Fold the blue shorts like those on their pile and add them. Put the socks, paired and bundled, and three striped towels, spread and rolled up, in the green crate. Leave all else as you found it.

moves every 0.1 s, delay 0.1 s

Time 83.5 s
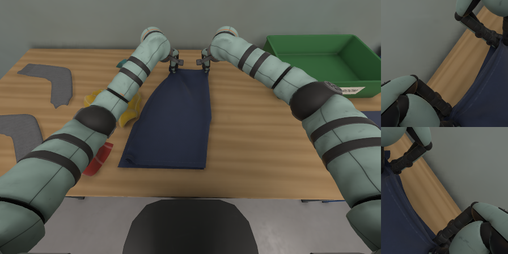C560 R515605386498600509476490597001t514525604i518539604m503538605e569564303 L482605386502600509476509403001t513475604i517461604m504462605e438579298 E500548

R502485490506500501500 L499485490506500499500
R501489492504500501500 L499490492504500499500
R501494495 L499494495
R501497498
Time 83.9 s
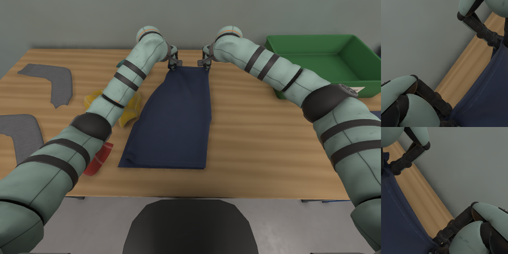C560 R514600383496598517477482596000t514525604i518539605m503538605e576564302 L481600383504599517476517404001t513475604i517461604m504462605e433583296 E500548

hold
hold
R501503503498500499500 L500503503498500501500
R501509507496500498500 L500508507496500501500
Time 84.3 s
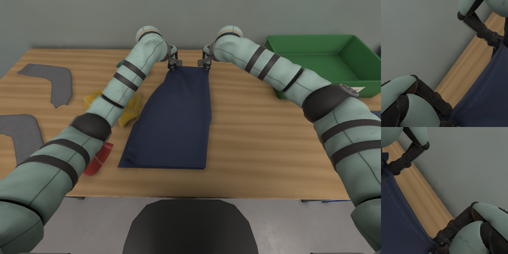C560 R515600383496599516476483596000t514526604i518539605m503538605e576564301 L481600383504599516476517404001t513475604i517461604m504462605e433584296 E500548

R500514511493500498500 L500514510493500502500
R501518513492500498500 L500518512492500502500
R501521512493500498500 L500520511493500502500
R500520509494500498500 L500520509494500502500t503466485
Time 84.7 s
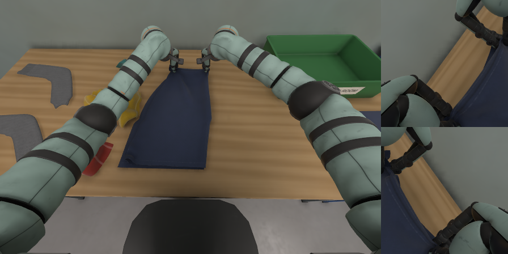C560 R515608388498600506476494597000t514525604i518539605m503538605e568564303 L482608388501600506476506403001t513475604i517461604m504462605e439578299 E500548

R501516506496500498500 L500515506496500501500
R501511503 L500510503
L499504500
R501500498 L499500498500500500500t504466484
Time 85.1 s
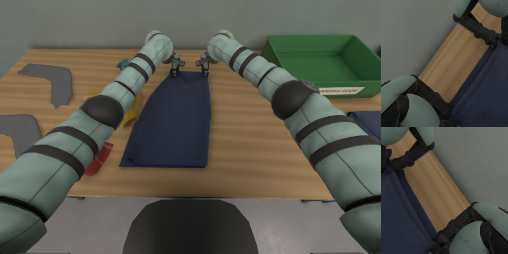C560 R515615391500600500476500597000t514525604i518539605m503538605e558564304 L482615391500600500475500403001t513475605i517461604m504462605e445573301 E500548

R501499498500500500500
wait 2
Rt503531486m501490494 Lt503467485m501510493
Rt501521493i499490495m500500498 Lt502477491i499508495m500500497
Rt499500499i501516502m499520502 Lt500499499i501486502m499481501
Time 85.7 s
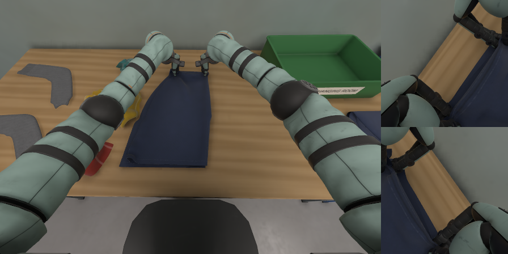C560 R515615391500600500476500597001t514525604i518539605m503538605e557564304 L482615391500600500475500403001t513475605i517461604m504462605e445573301 E500548

Rt499485500i501528501m500528501 Lt499515500i501473502m500473501
Rt499480500i503528500m501529499 Lt499520500i502471500m500471500
Rt499480500i502522498 Lt499521500i501477499
Rt500491500i500510499m500509499 Lt500509500i500490499m500491499
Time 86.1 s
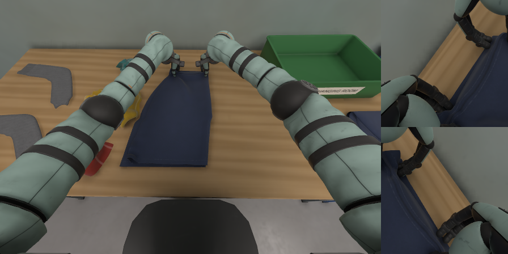C560 R515615391500600500476500597033t513516604i518562606m503562606e557564304 L481615391500600500475500403033t513484605i518439606m503438606e445573301 E500548

Ri500503500
Rt500501500 Lt500499500i500501500
Li500501500
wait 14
R501498497
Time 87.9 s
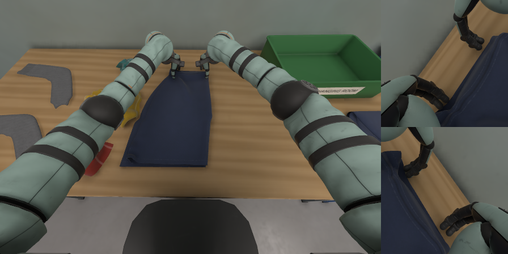C560 R515615391500600500476500597051t513508604i518571605m503571605e557564304 L482615391500600500475500403050t512492604i518429605m503429605e445573301 E500548

hold
R501498497
hold
hold
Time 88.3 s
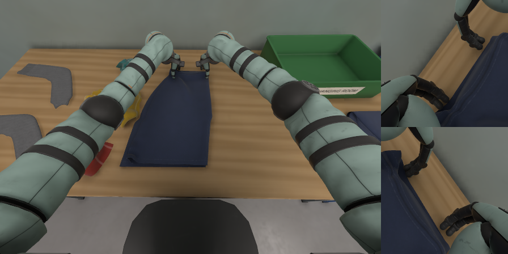C560 R515615391500600500476500597050t513508604i518571605m503571605e558564304 L482615391500600500475500403050t512492604i518429605m503429605e445573301 E500548

R500497497 L500497498
R500496497e499500502 L500496498e501500503
Re503504505 Le498508504
Re507509507 Le495515506
R500498499e507511507 L499499498e495517506
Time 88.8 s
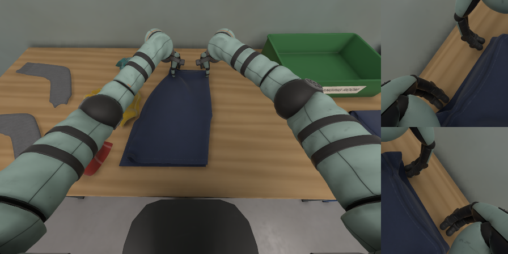C561 R515613390500600500476500597050t513508604i518571605m503571605e560563304 L482613390500600500475500403050t512492604i518429605m503429605e444573301 E500548

R500499499e505510506 L499499498e497514506
R500498498e501507504 L500498498e499507504
Re498503502 Le502500503
hold
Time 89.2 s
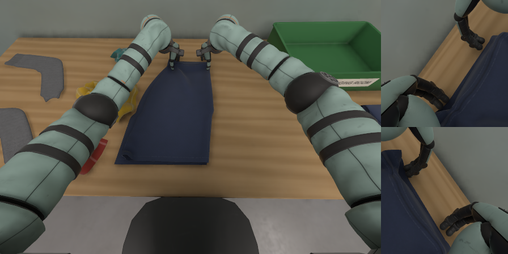C562 R515607386500600500476500597050t513508604i518571605m503571605e564561302 L482607386500600500475500403050t512492604i518429605m503429605e441573298 E500548

hold
R500499498 L500499498
hold
R500499501498500499500 L499499501498500501500
